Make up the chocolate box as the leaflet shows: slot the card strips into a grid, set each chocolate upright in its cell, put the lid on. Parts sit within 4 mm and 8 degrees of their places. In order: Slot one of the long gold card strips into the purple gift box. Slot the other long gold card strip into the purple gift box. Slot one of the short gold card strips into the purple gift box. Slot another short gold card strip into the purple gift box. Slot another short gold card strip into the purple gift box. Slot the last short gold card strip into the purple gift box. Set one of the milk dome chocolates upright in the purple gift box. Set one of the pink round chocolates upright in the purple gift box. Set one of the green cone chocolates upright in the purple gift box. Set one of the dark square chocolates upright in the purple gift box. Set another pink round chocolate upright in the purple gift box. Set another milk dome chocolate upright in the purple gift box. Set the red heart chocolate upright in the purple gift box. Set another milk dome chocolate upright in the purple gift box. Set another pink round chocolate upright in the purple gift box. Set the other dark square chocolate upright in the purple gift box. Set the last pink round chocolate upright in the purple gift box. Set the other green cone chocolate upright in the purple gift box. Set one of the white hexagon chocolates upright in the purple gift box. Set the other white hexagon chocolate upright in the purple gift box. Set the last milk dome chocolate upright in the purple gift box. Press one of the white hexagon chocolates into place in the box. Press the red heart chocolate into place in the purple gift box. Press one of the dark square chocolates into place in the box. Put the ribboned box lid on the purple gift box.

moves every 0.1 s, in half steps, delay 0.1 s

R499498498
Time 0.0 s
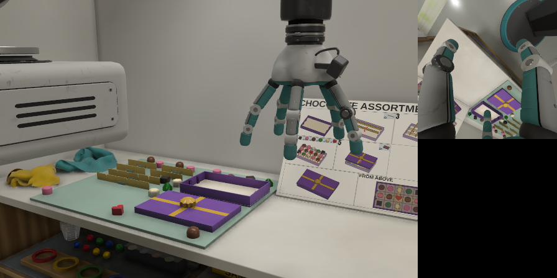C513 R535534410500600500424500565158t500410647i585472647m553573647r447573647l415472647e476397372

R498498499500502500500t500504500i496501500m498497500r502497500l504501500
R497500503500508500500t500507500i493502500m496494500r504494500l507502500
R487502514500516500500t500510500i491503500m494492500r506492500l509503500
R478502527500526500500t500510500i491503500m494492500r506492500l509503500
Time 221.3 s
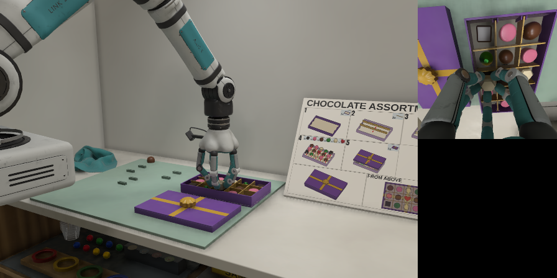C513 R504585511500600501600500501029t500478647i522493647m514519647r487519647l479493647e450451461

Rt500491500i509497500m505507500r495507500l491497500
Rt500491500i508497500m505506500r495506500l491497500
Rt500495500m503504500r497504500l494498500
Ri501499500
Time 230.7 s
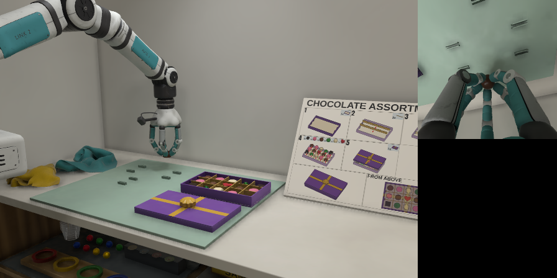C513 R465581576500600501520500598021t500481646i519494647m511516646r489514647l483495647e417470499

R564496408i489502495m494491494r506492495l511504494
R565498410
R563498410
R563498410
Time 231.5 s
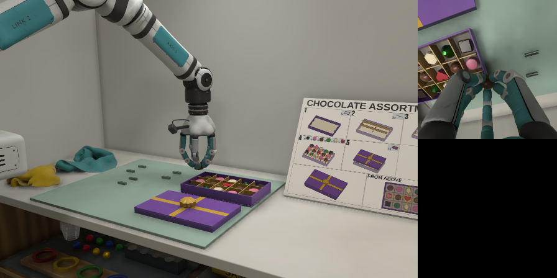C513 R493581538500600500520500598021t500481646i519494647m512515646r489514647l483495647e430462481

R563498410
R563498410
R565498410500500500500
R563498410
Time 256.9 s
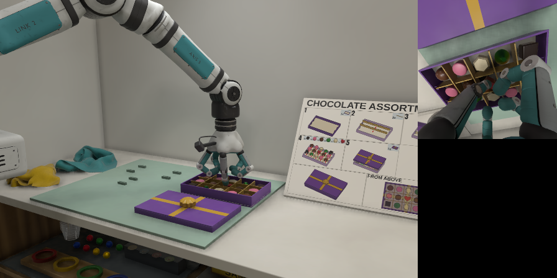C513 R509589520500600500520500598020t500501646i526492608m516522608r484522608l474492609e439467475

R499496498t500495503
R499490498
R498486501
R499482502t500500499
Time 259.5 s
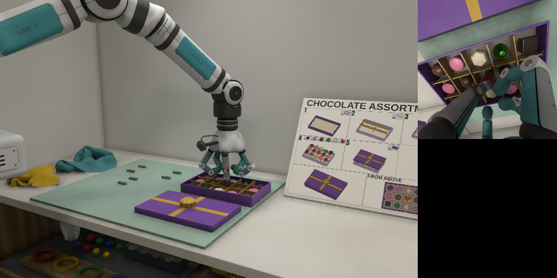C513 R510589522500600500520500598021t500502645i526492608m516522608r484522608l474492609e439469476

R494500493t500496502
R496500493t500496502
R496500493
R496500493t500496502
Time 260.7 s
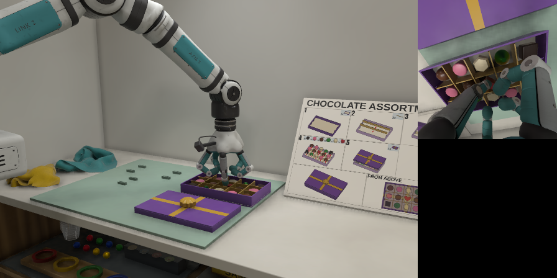C513 R509589520500600500520500598020t500501646i526492608m516522608r484522608l474492609e439467475

R499490496
R500486500t500496502
R499482502t500501499
R499480502t500503498
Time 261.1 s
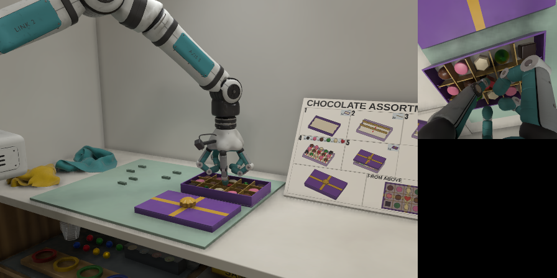C513 R509587520500600500520500598022t500496648i526492608m516522608r484522608l474492609e438466474

R501482502t500503498
Rt500502499
hold
hold
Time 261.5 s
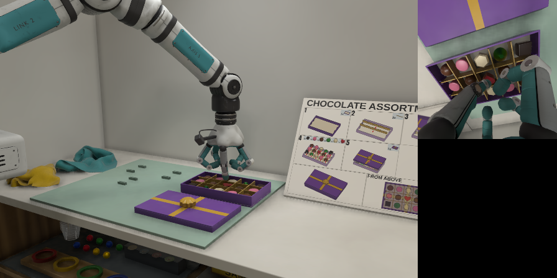C513 R509585521500600500520500598020t500500646i526492608m516522608r484522608l474492609e438465474

hold
R505500509
R509504516
R506512513
R501518504
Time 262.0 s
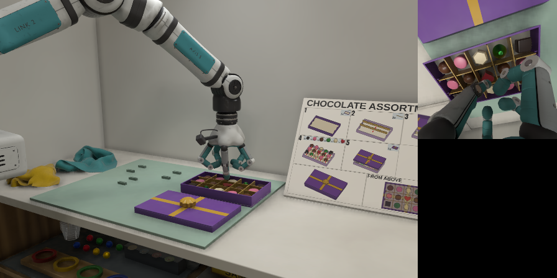C513 R510585523500600500520500598020t500500646i526492608m516522608r484522608l474492609e439468476

R499514498
R499508498
R499506498
R498506499
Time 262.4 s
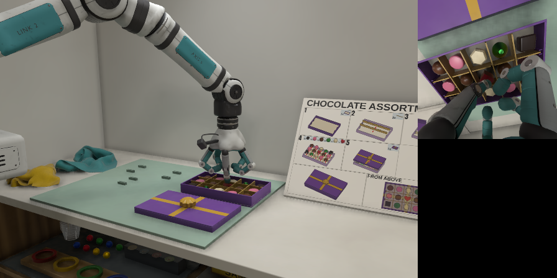C513 R511589523500600500520500598020t500500646i526492608m516522608r484522608l474492609e439470476

hold
R497502497
R496500495
R496500493
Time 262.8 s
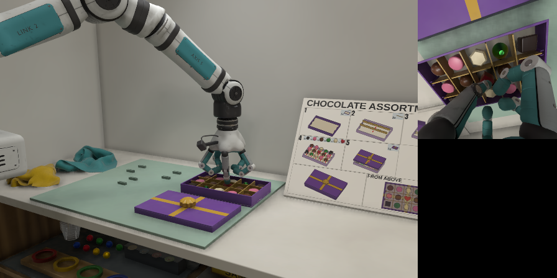C513 R510589523500600500520500598021t500501646i526492608m516522608r484522608l474492609e439470476

R496500493t500498501
R496500493t500497502
R496500493
hold
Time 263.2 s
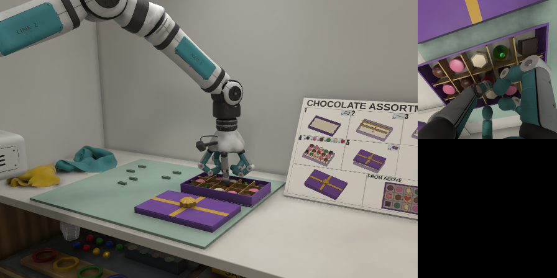C513 R510589522500600500520500598021t500502645i526492608m516522608r484522608l474492609e439469476

R496500495t500496502
R496500493t500495503
R496500493
R496500493t500495503
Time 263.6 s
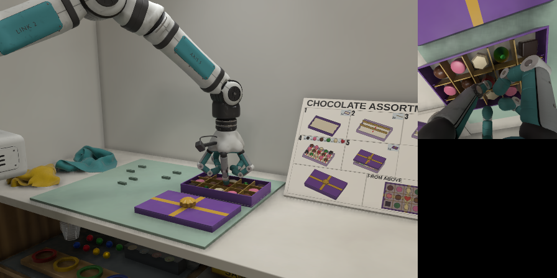C513 R509589521500600500520500598021t500502646i526492608m516522608r484522608l474492609e439468475

R496502493
R496502493t500495503
hold
R496502495
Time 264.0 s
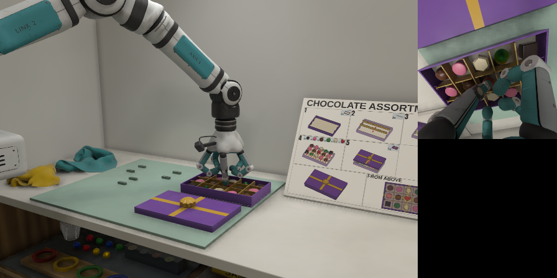C513 R509589520500600501520500598021t500502646i526492608m516522608r484522608l474492609e439468475

Rt500498500
R499500496t500492503
R499496498t500496501
R499490498t500493503
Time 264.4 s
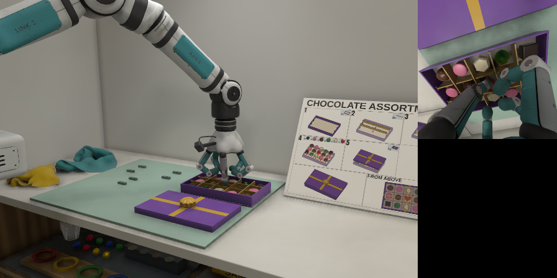C513 R509589520500600500520500598020t500500647i526492608m516522608r484522608l474492609e439467475

R498486499
R501482502t500501499
R501480502t500504498
R501482502t500504498
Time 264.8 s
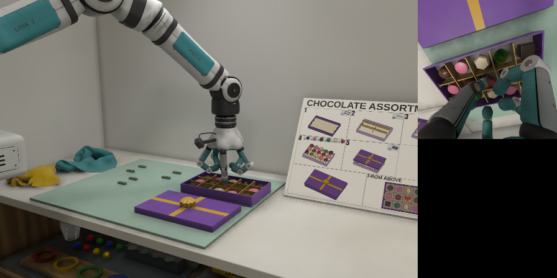C513 R509586520500600500520500598021t500497647i526492608m516522608r484522608l474492609e438466474

R501488502
Rt500501500
hold
R498498499
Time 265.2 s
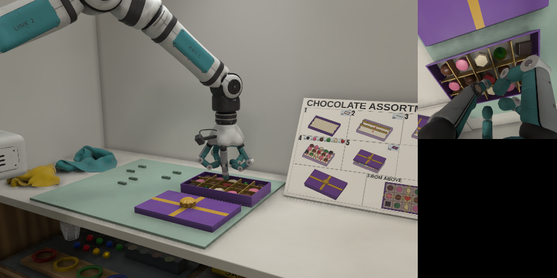C513 R509585521500600500520500598020t500500647i526492608m516522608r484522608l474492609e438466474

R498498501
R504500507
R508506514
R507512511
R501518502
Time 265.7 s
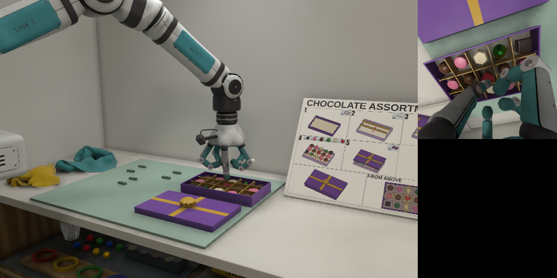C513 R510585523500600500520500598020t500500647i526492608m516522608r484522608l474492609e438467475

R499514498
R499508498
R499506498
R498508499
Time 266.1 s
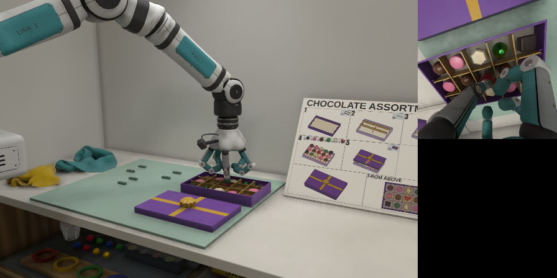C513 R511588523500600500520500598020t500500647i526492608m516522608r484522608l474492609e439470476

hold
R497504497
hold
hold
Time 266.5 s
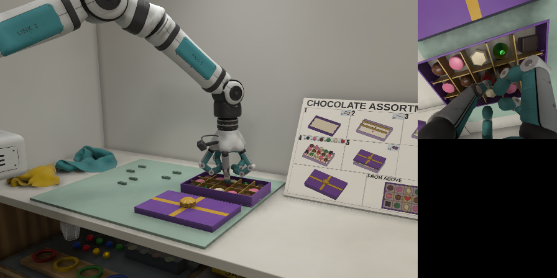C513 R510589523500600500520500598021t500501646i526492608m516522608r484522608l474492609e439470476

R498502499t500498501
hold
R497502497t500497501
Rt500497502
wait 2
R497502497t500496502
hold
Rt500495502
R495502495
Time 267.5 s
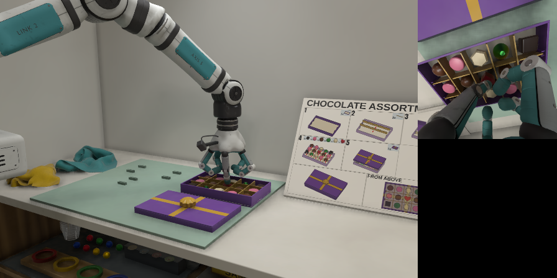C513 R510589523500600500520500598021t500501646i526492608m516522608r484522608l474492609e439470476

Rt500495503
hold
Rt500495503
hold
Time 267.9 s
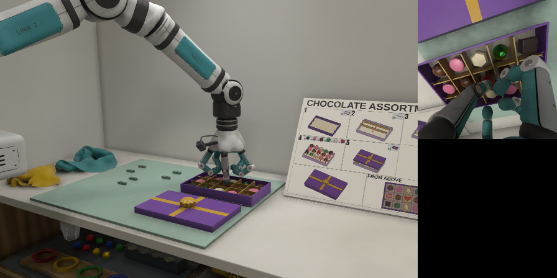C513 R510589522500600500520500598020t500501646i526492608m516522608r484522608l474492609e439469476

hold
R496502495
Rt500495503
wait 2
R497504497t500494503
R496504495t500495502
hold
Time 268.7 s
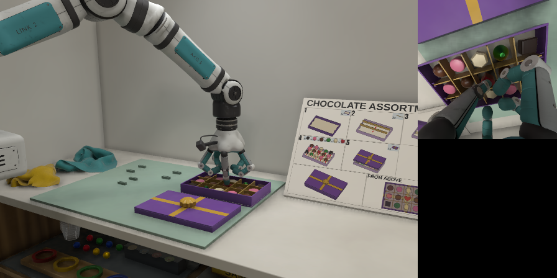C513 R510589522500600501520499598020t500500647i526492608m516522608r484522608l474492609e439469476

Rt500493503
Rt500494503
hold
R496504495
hold
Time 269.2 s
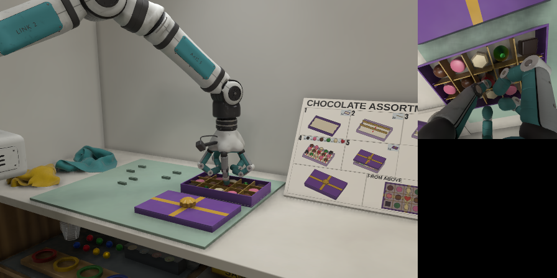C513 R510589522500600501520499598020t500500646i526492608m516522608r484522608l474492609e439469475

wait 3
R495504495
hold
hold
Rt500494503
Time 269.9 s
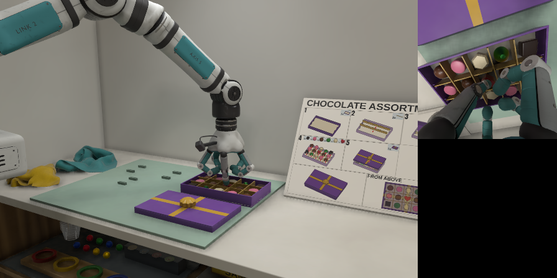C513 R509589521500600501520499598020t500500646i526492608m516522608r484522608l474492609e439468475

R496504495
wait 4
R496502495
hold
hold
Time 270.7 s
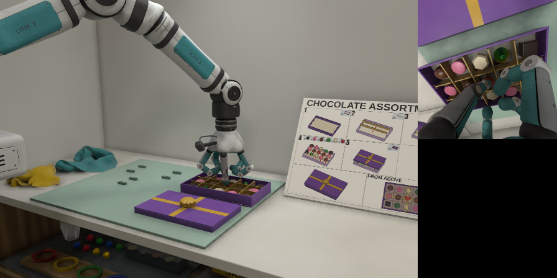C513 R509589521500600500520500598020t500500646i526492608m516522608r484522608l474492609e439468475

Rt500494503
R498504499
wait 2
R497498497
R497492497
R497486497t500496502
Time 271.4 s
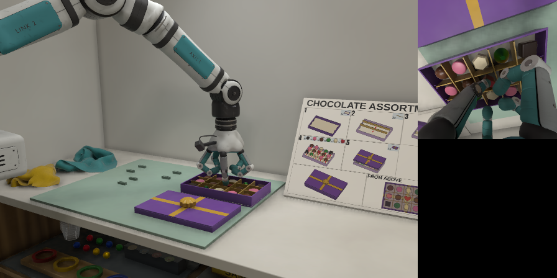C513 R509588521500600500520500598022t500496649i526492608m516522608r484522608l474492609e438467475

R499482498t500499500
R499480498t500504498
R499482498t500505498
Rt500504498
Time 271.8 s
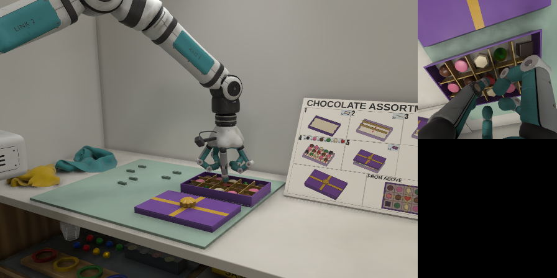C513 R509585521500600500520500598022t500497648i526492608m516522608r484522608l474492609e438466474

hold
hold
hold
R503500510
R505504517
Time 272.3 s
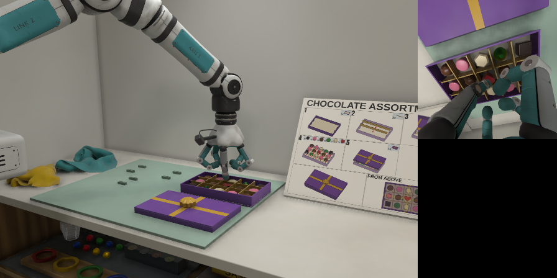C513 R509585521500600500520500598020t500500646i526492608m516522608r484522608l474492609e438466475

R504512514
R501518504
R499514498
R499508498
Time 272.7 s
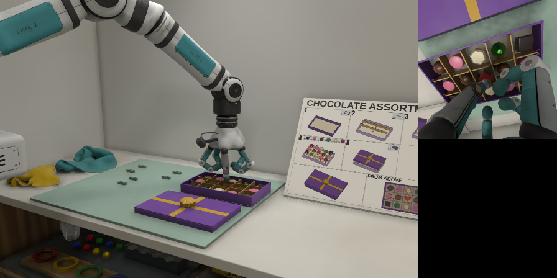C513 R510588523500600500520500598020t500500646i526492608m516522608r484522608l474492609e439469476

R499510498
R498512499
R497508497
hold
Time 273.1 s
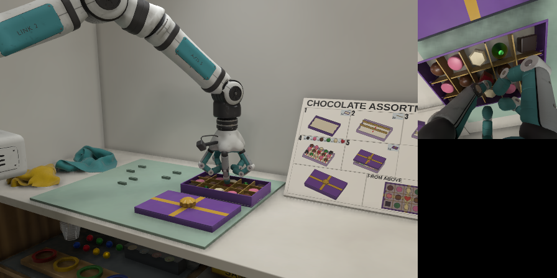C513 R510589523500600500520500598021t500502645i526492608m516522608r484522608l474492609e439470476

hold
Rt500497502
hold
Rt500496503
R497506497
Rt500495503
hold
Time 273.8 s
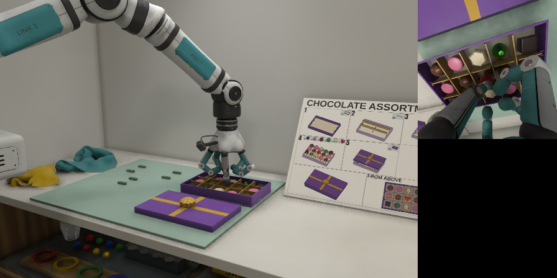C513 R510589523500600500520500598022t500503645i526492608m516522608r484522608l474492609e439470476

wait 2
R495506497t500494503
hold
R496506495t500493504
Rt500492504
hold
R495506495
Rt500490505
hold
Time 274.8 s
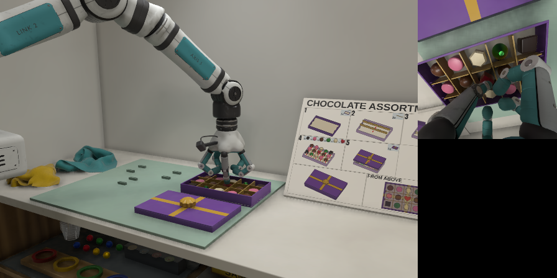C513 R510589523500600501520499598021t500503645i526492608m516522608r484522608l474492609e439469476

Rt500490505
Rt500490505
R496506495t500490505
Rt500490505
Rt500490505
R496508495
Rt500490505
R494508493
Rt500489505
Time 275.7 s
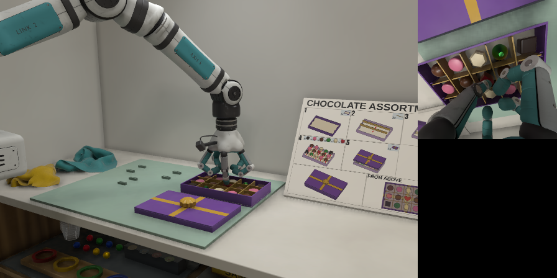C513 R510589523500600501520499598020t500500646i526492608m516522608r484522608l474492609e439469476

hold
hold
R496508495
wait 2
R496508495
Rt500491505
R494508493
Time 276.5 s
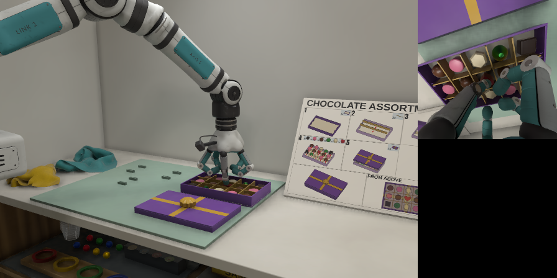C513 R510589522500600501520499598020t500499647i526492608m516522608r484522608l474492609e439469476

hold
Rt500489505
Rt500491504
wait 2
Rt500489504
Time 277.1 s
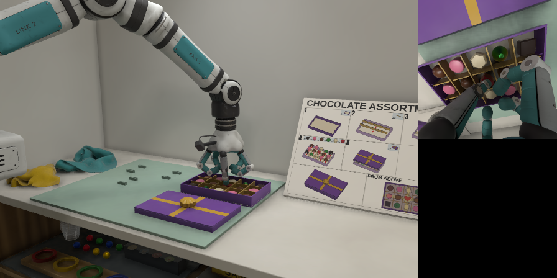C513 R509589522500600501520499598020t500500647i526492608m516522608r484522608l474492609e439468476

R496508495
R496508493t500490504
hold
hold
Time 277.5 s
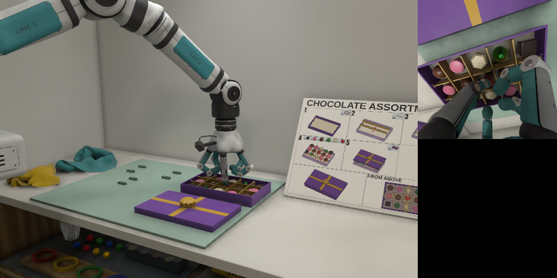C513 R509589522500600501520499598021t500499646i526492608m516522608r484522608l474492609e439468475

R495508495t500492504
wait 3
R495508495t500492504
Rt500492505
hold
R495508495t500493504
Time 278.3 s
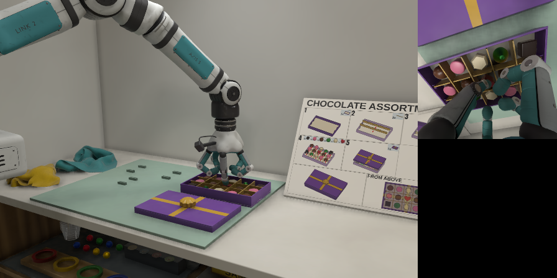C513 R509589521500600501520499598020t500500646i526492608m516522608r484522608l474492609e439468475

Rt500491504
hold
hold
R495502497t500491505
R495496497
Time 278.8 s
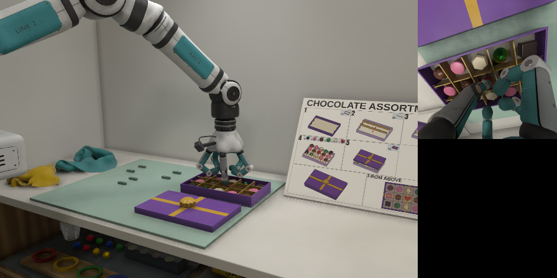C513 R509589521500600501520499598020t500500646i526492608m516522608r484522608l474492609e439468475

R496488495
R500484494t500493503
R503480495t500501500
R501478498t500507497
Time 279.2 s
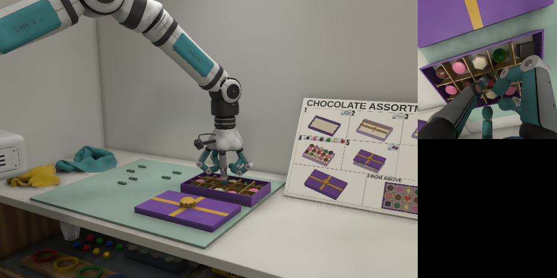C513 R509587521500600500520500598025t500492651i526492608m516522608r484522608l474492609e438466474

Rt500507496
Rt500505497
hold
hold
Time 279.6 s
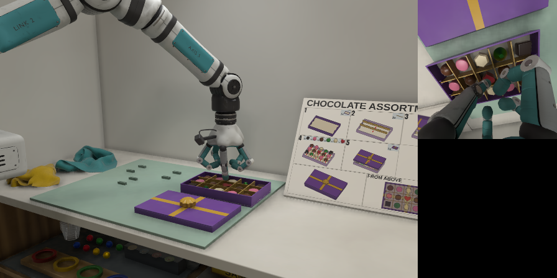C513 R509585521500600500520500598020t500499647i526492608m516522608r484522608l474492609e438465474

R503500510
R507504517
R504512514
R501518504
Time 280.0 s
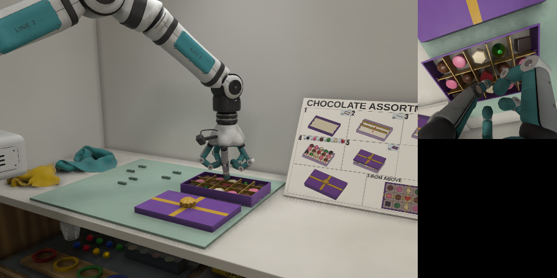C513 R510586523500600500520500598020t500500647i526492608m516522608r484522608l474492609e438468476

R499514498
R499508496
R499508496
R499508498
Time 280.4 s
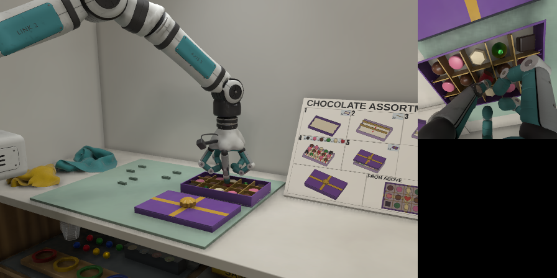C513 R510589523500600500520500598020t500500647i526492608m516522608r484522608l474492609e439470476

R498506499
R498504499
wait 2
Rt500498501
hold
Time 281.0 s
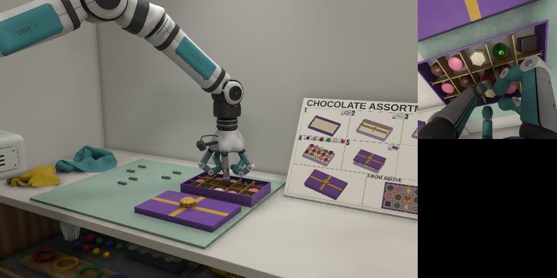C513 R510589523500600500520500598021t500501646i526492608m516522608r484522608l474492609e439470476

R497502497
Rt500497501
hold
R497502497t500497502
hold
Rt500497502
Rt500496502
R495502497t500495503
hold
Rt500495503
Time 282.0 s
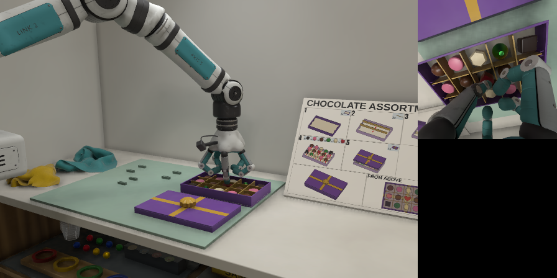C513 R510589523500600500520500598021t500501646i526492608m516522608r484522608l474492609e439469476

R497504497
Rt500495502
R496504495t500494502
Rt500494503
hold
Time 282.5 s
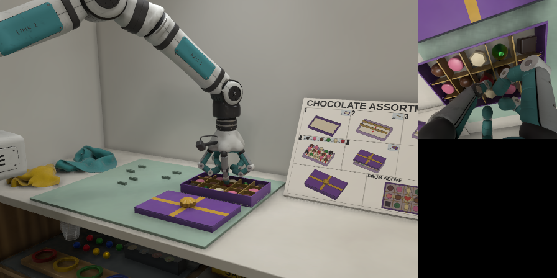C513 R510589523500600500520500598020t500501646i526492608m516522608r484522608l474492609e439469476

R497502497
Rt500494503
hold
R496504495
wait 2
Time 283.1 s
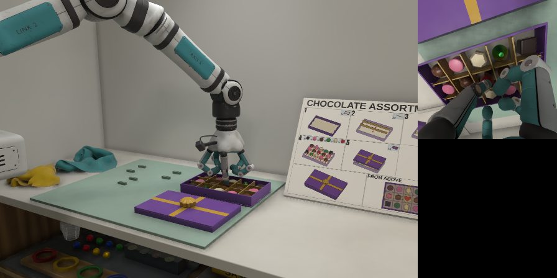C513 R510589522500600501520499598020t500501646i526492608m516522608r484522608l474492609e439469476

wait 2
Rt500494504
R496504495
hold
R496504495t500496501
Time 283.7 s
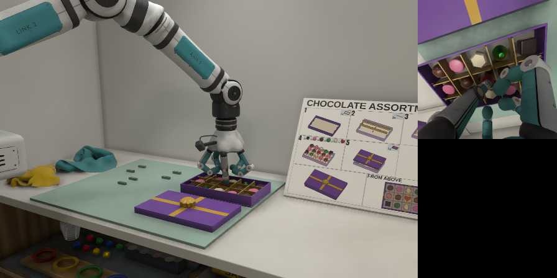C513 R510589522500600501520499598021t500501647i526492608m516522608r484522608l474492609e439469476

Rt500492503
Rt500495502
Rt500492504
hold
R495504495
hold
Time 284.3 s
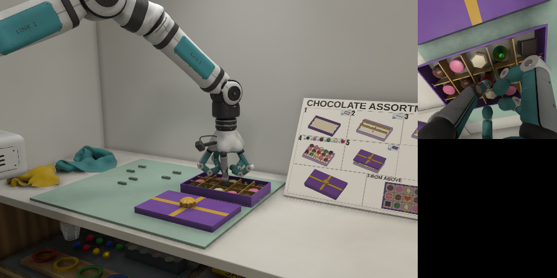C513 R509589522500600501520499598020t500500647i526492608m516522608r484522608l474492609e439469476

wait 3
R496504495
Rt500493503
hold
hold
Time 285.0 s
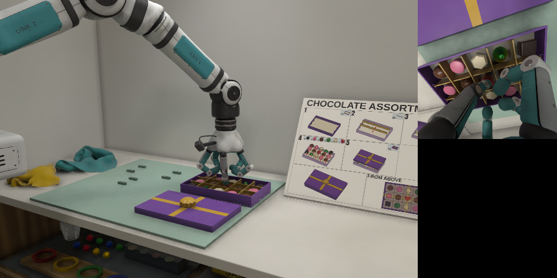C513 R509589522500600501520499598020t500499647i526492608m516522608r484522608l474492609e439468475

hold
R495504495t500494503
hold
Rt500495503
R497504497
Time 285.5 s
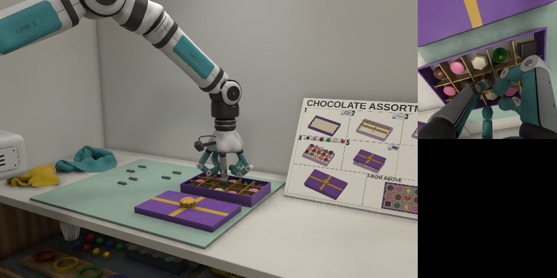C513 R509589521500600500520500598020t500500647i526492608m516522608r484522608l474492609e438468475

hold
R497504497
hold
R497504497
hold
R496504495
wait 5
Rt500495503
hold
hold
hold
